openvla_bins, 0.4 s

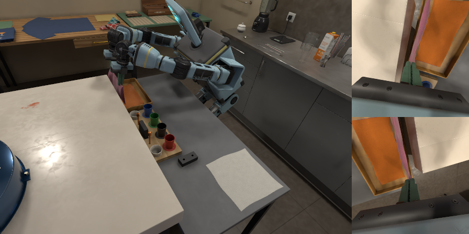R -396 -293 1287, -25 80 55, -84 10 -53, 2. L -319 -195 1181, -25 80 55, 84 -10 53, 2. Base. Camera 1604, 7 -76 -65

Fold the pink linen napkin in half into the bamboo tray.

125 141 138 125 126 130 0 125 141 138 125 125 131 0 128 128 128
